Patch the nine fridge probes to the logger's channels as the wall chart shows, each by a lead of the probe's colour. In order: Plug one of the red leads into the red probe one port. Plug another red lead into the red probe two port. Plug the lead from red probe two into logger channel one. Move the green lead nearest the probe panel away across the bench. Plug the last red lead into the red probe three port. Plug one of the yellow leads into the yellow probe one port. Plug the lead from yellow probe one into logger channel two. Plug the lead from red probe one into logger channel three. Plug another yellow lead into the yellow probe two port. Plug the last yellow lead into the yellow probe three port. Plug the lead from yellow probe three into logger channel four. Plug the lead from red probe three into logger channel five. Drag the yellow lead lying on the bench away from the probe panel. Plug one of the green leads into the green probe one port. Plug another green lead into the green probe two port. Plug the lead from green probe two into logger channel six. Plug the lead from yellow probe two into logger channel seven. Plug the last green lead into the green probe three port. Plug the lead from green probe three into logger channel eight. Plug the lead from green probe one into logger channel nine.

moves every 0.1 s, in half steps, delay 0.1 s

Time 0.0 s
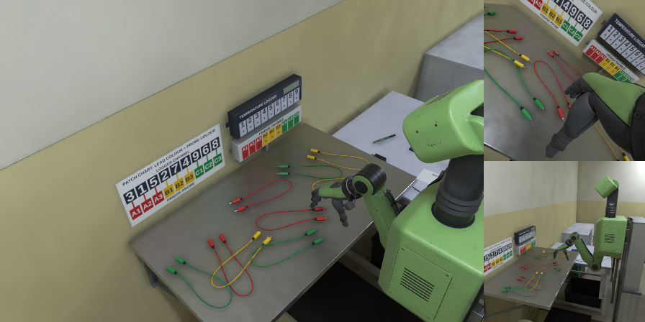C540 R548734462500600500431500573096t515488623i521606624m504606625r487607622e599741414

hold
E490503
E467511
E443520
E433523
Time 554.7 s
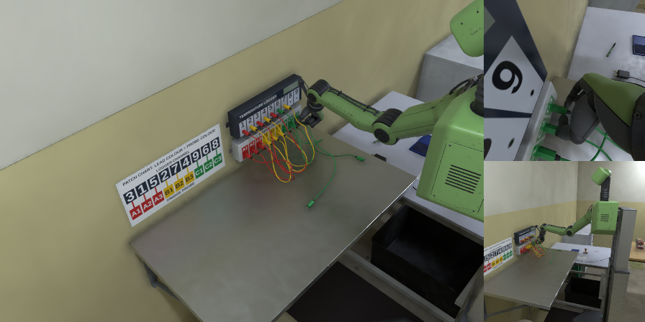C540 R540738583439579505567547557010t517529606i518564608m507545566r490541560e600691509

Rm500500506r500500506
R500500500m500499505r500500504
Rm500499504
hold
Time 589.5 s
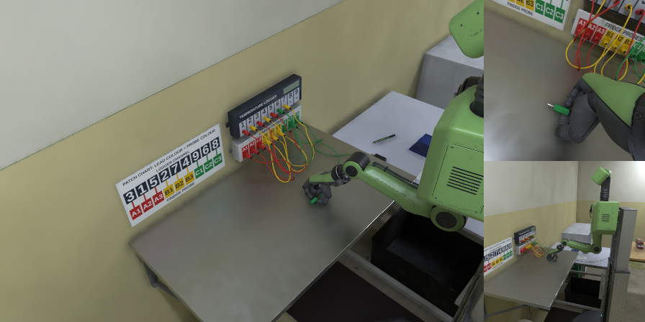C540 R542756496481597483433500574008t518530607i518564608m506544574r490540566e628720445

Rt500503500i501495500
Rt500504500
Ri501495500
Rt500503500i501495500
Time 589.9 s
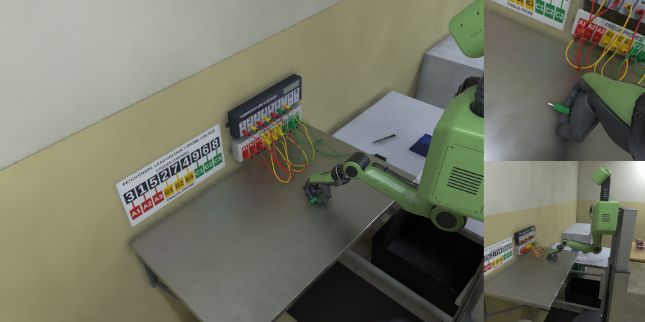C540 R542756496481597483433500574003t518533607i519560608m506544574r490540566e628720445

Rt500500499i500498499
Rt500504497i500494496m500500498r500500498
Rt501508495i501491494m500500497r500500497
Rt501509495m500500497
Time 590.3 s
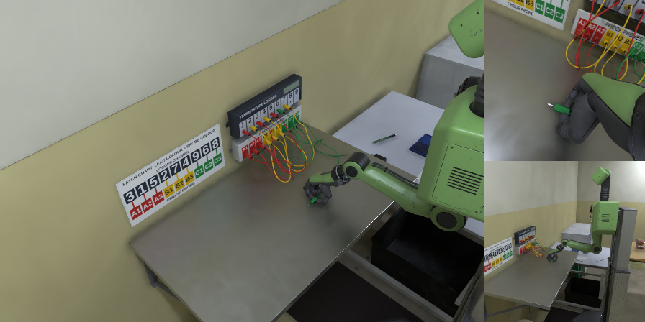C540 R542756496481597483433500574002t518534605i518558607m506544572r490540564e628720445

Rt501507497i501493497m500500497r500500497
Rt500503499i501496499m500500497r500500497
Rm500500497
R500500500m500500497r500501497
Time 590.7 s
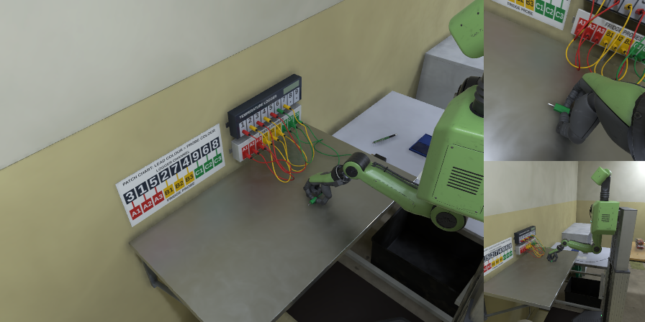C540 R542756496481597483433500574002t518534606i519558608m506544568r490540561e628720445

Rm500500497
R500498500t501505498i501494497m500500497r500501497
R500484500500500500500t501508496i502490495r500501498
R500466500t501510495i502489494m500501498
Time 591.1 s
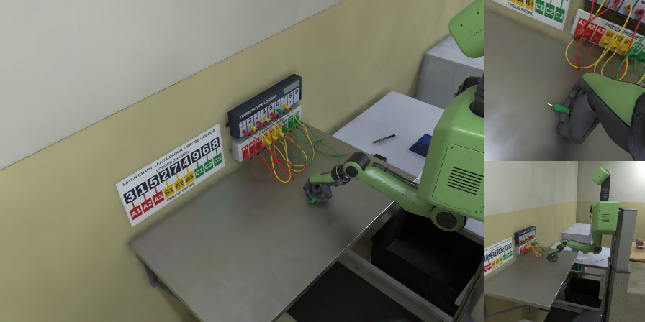C540 R542755496481597483433500574001t518534606i519558608m506544565r490542557e628720445

R497450501t501511495i501489494r500501499
R501444503497502501500r500501499
R515442514493512500500i501489494m500500499
R532444528488526497500
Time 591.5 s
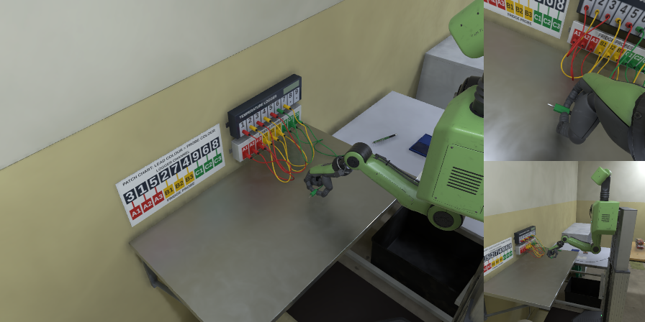C540 R543744497480596481435501576001t518534606i518557608m506545563r490543556e626720447

R548460540482538495500
R554476549482548495500t502512494i503488493
R552480557482552498500i502489494
R544472561487554501500t502513494i503487493
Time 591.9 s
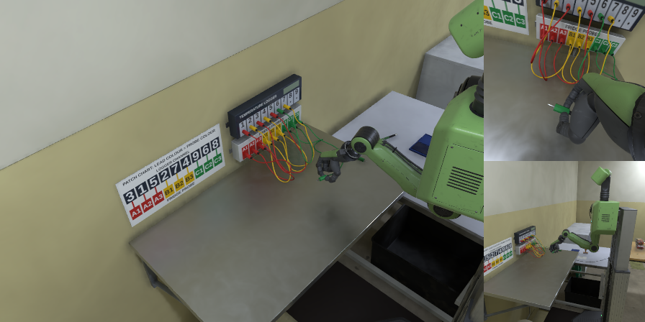C540 R553737507475594476463513592001t518534606i518557608m506545563r490543556e632720460

R533454568491556504500t502516492i503485491
R519438574493554507500t502518490i504483489
R507422575497552512500t503520489i505481487
R498412577500548514500t504522487i505479485
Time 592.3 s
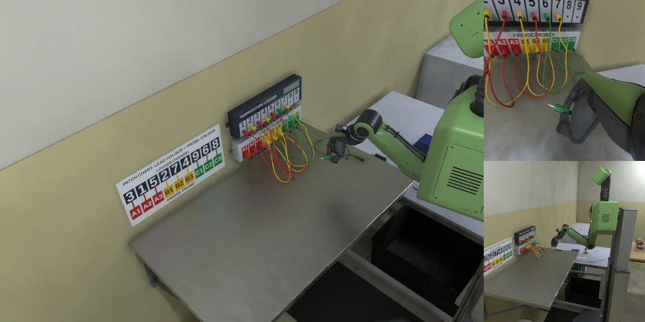C540 R557725522461591484500518598001t517535606i518557608m506545563r490543556e632717476

R493412578500548514500t503522486i505478484
R490420583496550514500
R483440594491550511500t503522486
R478462602487552506500
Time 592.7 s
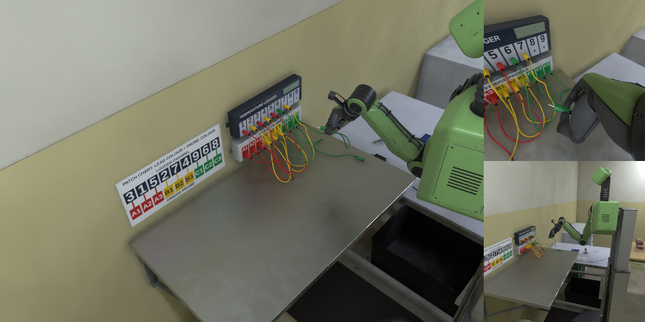C540 R554709540449586497533522592000t517535605i519557608m506545563r490543556e622710494

R473488606479550499500
R472508603474546496500
R469516587472536492500
R467516567473524490500
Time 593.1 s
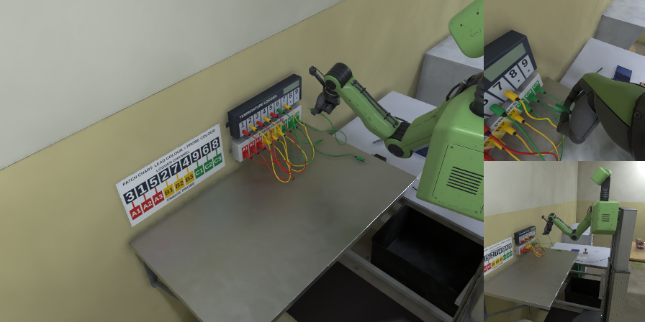C540 R548709561451587498561536571000t517536605i519557608m506545563r490543556e607698506

R469512545478514491500
R474510531484506495500
R478506524490502496500
R483504520494502498500
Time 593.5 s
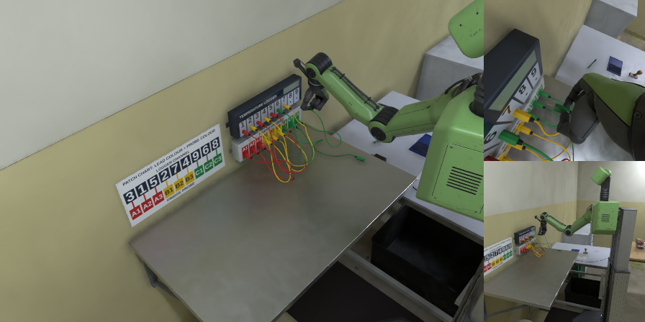C540 R542711568455589489567541561000t517536605i519557608m506545563r490543556e596689511

R490502512
R496500502500500500500t503518489i504481487m500501499r500501499
Rt503514493i503485491m500501498r500501498
Rt502509496i502489494
